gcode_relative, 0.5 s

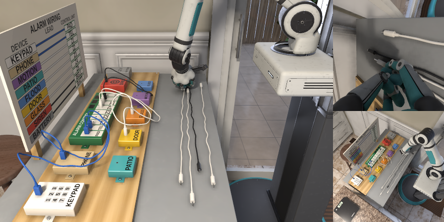R 429 -236 854, -10 -60 -79, 69 53 -49, 16, tips 0 32 88, 4 -5 143, -4 -9 126, -5 3 142, 18 5 103. Base. Camera 459 944 1377, 4 -87 -49, -100 -4 -1

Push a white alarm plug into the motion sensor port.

G91 G1 X6.0 Y12.9 Z36.1 A0.8 B-1.3 C-0.3 S22.8
